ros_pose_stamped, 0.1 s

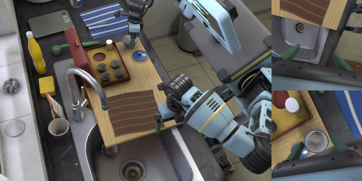R 427 -340 55, 17 -4 -98, -25 -97 0, 92. L 456 248 150, -1 0 -100, -100 -1 1, 110. Base. Camera 784 821 1141, -20 -60 -77, -95 33 -1
right_pose: {position: {x: 0.4269, y: -0.3396, z: 0.0546}, orientation: {x: 0.989, y: -0.123, z: 0.087, w: 0.011}}
right_gripper: {position: 0.0917}
left_pose: {position: {x: 0.4558, y: 0.2483, z: 0.1504}, orientation: {x: 0.709, y: -0.705, z: -0.003, w: 0.001}}
left_gripper: {position: 0.1100}
base: {forward: 0.0000, left: 0.0000, turn_left: 0.000}

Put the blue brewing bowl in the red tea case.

right_pose: {position: {x: 0.4269, y: -0.3396, z: 0.0549}, orientation: {x: 0.989, y: -0.123, z: 0.087, w: 0.011}}
right_gripper: {position: 0.0667}
left_pose: {position: {x: 0.4560, y: 0.2485, z: 0.1503}, orientation: {x: 0.709, y: -0.705, z: -0.003, w: 0.001}}
base: {forward: 0.0000, left: -0.0002, turn_left: 0.000}
